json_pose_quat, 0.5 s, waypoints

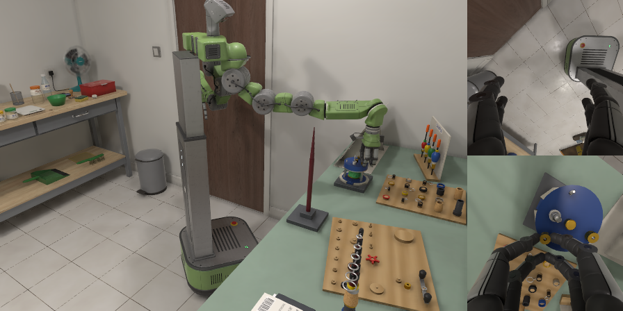R 596 -532 125, 0 0 -100, 37 93 0, 13, tips 19 -14 146, 18 15 146, -18 5 146, -18 -6 146. L 36 472 123, 0 0 -100, 0 -100 0, 126, tips 18 74 147, 18 -74 147, -18 -74 147, -18 74 147. Base. Camera -388 -1713 820, 26 87 -41, 96 -29 -3
{"right": {"position": [0.596, -0.532, 0.125], "rotation": [0.001, -0.190, -0.982, 0.001], "gripper": 0.013, "thumb": [0.019, -0.014, 0.146], "index": [0.018, 0.015, 0.146], "middle": [-0.018, 0.005, 0.146], "ring": [-0.018, -0.006, 0.146]}, "left": {"position": [0.036, 0.472, 0.123], "rotation": [0.000, 1.000, 0.000, -0.001], "gripper": 0.126, "thumb": [0.018, 0.074, 0.147], "index": [0.018, -0.074, 0.147], "middle": [-0.018, -0.074, 0.147], "ring": [-0.018, 0.074, 0.147]}, "base": [0.000, 0.000, 0.000]}

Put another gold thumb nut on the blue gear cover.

{"right": {"position": [0.581, -0.543, 0.124], "rotation": [0.000, -0.666, -0.746, 0.001], "gripper": 0.000, "thumb": [0.019, -0.005, 0.143], "index": [0.018, 0.001, 0.141], "middle": [-0.018, -0.007, 0.140], "ring": [-0.018, 0.005, 0.140]}, "left": {"position": [0.037, 0.471, 0.124], "rotation": [0.001, 1.000, 0.000, 0.000]}}
